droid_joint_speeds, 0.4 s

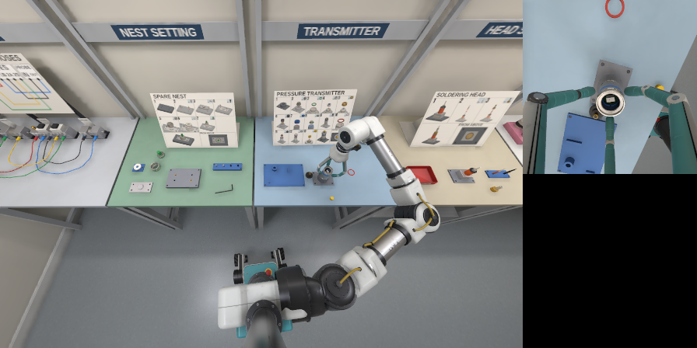R joints 85 69 -63 94 -93 107 44, 518 -390 951, 0 0 -100, -93 36 0, 55, tips 0 -34 199, 29 17 199, -29 17 199. Torso joints 273. Base. Camera 129 -17 1777, 44 -5 -90, -11 -99 -1

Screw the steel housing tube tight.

[-0.02, 0.00, 0.03, 0.01, -0.01, 0.00, -2.24, 0.68, 0.000, 0.000, 0.000, 0.000, 0.000, 0.000, 0.000, 0.000, 0.000, 0.000, 0.000, 0.000, 0.000]
